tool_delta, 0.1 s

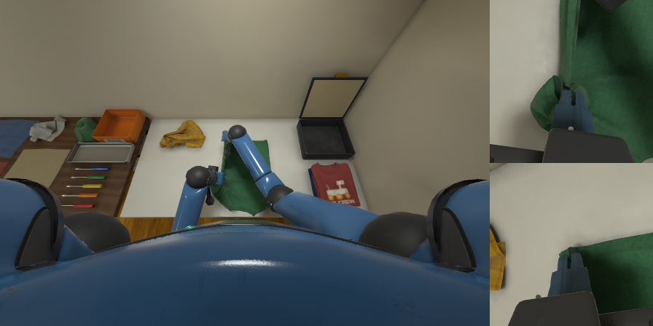R -90 743 525, -26 85 46, 96 29 0, 2. L -116 686 277, 14 92 37, 98 -8 -16, 3. Base. Head 0 63. Camera 796, 0 89 46, 100 0 0

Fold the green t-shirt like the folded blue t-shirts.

R499511504505501503499 L501511502501500494497
